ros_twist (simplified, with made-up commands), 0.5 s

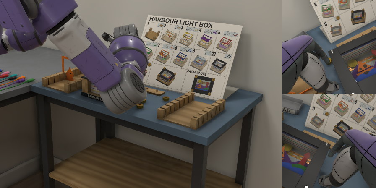R 534 -95 84, 1 26 -97, 100 0 2, 32, tips 15 14 125, 15 79 125, 6 44 74, -10 40 66. L 540 99 86, 1 -26 -97, -100 5 -2, 31, tips 15 -15 125, 15 -79 126, 6 -43 75, -10 -40 66. Base. Camera -519 -898 503, 77 55 -34, 59 -81 2

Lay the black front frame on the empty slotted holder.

right_twist: {linear: {x: 0.001, y: 0.016, z: -0.009}, angular: {x: 0.00, y: 0.00, z: 0.00}}
right_gripper: {position: 0.033}
right_thumb: {thumb_x: 0.000, thumb_y: 0.000, thumb_z: 0.000}
right_index: {index_x: 0.000, index_y: 0.000, index_z: 0.000}
right_middle: {middle_x: 0.000, middle_y: 0.000, middle_z: 0.000}
right_ring: {ring_x: 0.000, ring_y: 0.000, ring_z: 0.000}
left_twist: {linear: {x: 0.000, y: -0.015, z: -0.009}, angular: {x: 0.00, y: 0.00, z: 0.00}}
left_gripper: {position: 0.032}
left_thumb: {thumb_x: 0.000, thumb_y: 0.000, thumb_z: 0.000}
left_index: {index_x: 0.000, index_y: 0.000, index_z: 0.000}
left_middle: {middle_x: 0.000, middle_y: 0.000, middle_z: 0.000}
left_ring: {ring_x: 0.000, ring_y: 0.000, ring_z: 0.000}
cmd_vel: {linear: {x: 0.000, y: 0.000}, angular: {z: 0.000}}
